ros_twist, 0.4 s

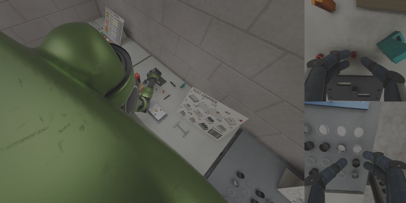R 250 -690 184, 0 0 -100, -99 -17 0, 30, tips 0 -24 146, 12 23 146, -12 23 146. L 489 537 33, 0 0 -100, 5 100 0, 20, tips 0 19 145, 12 -18 147, -12 -18 146. Base. Camera 73 45 930, 29 33 -90, 75 -66 0

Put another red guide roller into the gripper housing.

right_twist: {linear: {x: 0.000, y: 0.000, z: 0.000}, angular: {x: 0.00, y: 0.00, z: 0.00}}
right_gripper: {position: 0.030}
right_thumb: {thumb_x: 0.000, thumb_y: 0.000, thumb_z: 0.000}
right_index: {index_x: 0.000, index_y: 0.000, index_z: 0.000}
right_middle: {middle_x: 0.000, middle_y: 0.000, middle_z: 0.000}
left_twist: {linear: {x: 0.000, y: -0.001, z: -0.037}, angular: {x: 0.00, y: 0.00, z: 0.00}}
left_gripper: {position: 0.020}
left_thumb: {thumb_x: 0.000, thumb_y: 0.000, thumb_z: 0.000}
left_index: {index_x: 0.000, index_y: 0.000, index_z: 0.000}
left_middle: {middle_x: 0.000, middle_y: 0.000, middle_z: 0.000}
cmd_vel: {linear: {x: 0.000, y: 0.000}, angular: {z: 0.000}}
